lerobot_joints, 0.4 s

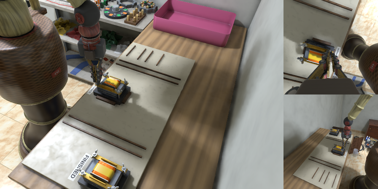R joints 2 4 43 108 0 24 68, 454 -17 101, 0 0 -100, -94 -33 0, 5. Torso joints 264. Base. Camera 875 -547 692, -26 64 -72, 91 41 4
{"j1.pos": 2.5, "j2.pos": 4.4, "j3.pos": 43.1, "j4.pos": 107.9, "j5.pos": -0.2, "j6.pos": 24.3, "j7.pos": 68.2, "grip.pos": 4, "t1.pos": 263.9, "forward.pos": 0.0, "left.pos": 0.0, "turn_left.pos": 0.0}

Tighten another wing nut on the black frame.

{"j1.pos": 2.5, "j2.pos": 4.4, "j3.pos": 43.1, "j4.pos": 107.9, "j5.pos": -0.4, "j6.pos": 24.3, "j7.pos": 68.9, "grip.pos": 15, "t1.pos": 263.9, "forward.pos": 0.0, "left.pos": 0.0, "turn_left.pos": 0.0}
